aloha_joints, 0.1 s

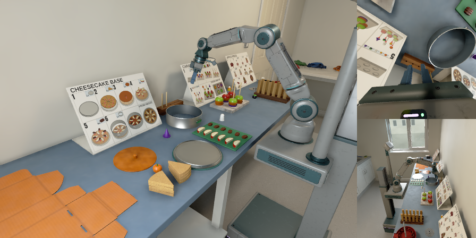R joints -19 31 -19 78 21 61 -44, 666 110 195, 20 17 -96, -64 77 0, 22. Torso joints 481. Base. Camera -162 1148 544, 61 -68 -42, -73 -68 3
[-0.337, 0.537, -0.323, 1.365, 0.366, 1.069, -0.767, 0.20, 0.481, 0.000, 0.000, 0.000]

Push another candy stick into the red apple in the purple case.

[-0.371, 0.652, -0.308, 1.174, 0.363, 1.126, -0.673, 0.20, 0.481, 0.000, 0.000, 0.000]
